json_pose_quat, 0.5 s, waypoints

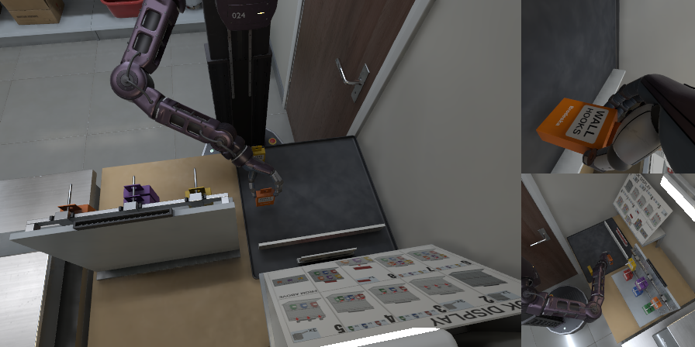R 557 -37 982, 73 -2 -68, 3 100 0, 48, tips 13 10 105, 17 70 105, 3 71 105, -11 64 102, -23 66 92. Base. Camera 887 -150 1768, -44 13 -89, 21 98 4
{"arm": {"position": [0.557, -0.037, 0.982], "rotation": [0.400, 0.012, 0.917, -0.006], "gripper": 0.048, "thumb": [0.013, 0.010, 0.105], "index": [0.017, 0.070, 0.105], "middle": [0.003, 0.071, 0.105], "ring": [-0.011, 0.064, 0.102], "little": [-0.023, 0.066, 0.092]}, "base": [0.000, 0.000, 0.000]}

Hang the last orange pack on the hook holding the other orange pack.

{"arm": {"position": [0.544, -0.081, 1.084], "gripper": 0.033, "thumb": [0.014, 0.031, 0.102], "index": [0.017, 0.057, 0.104], "middle": [0.004, 0.062, 0.104]}}
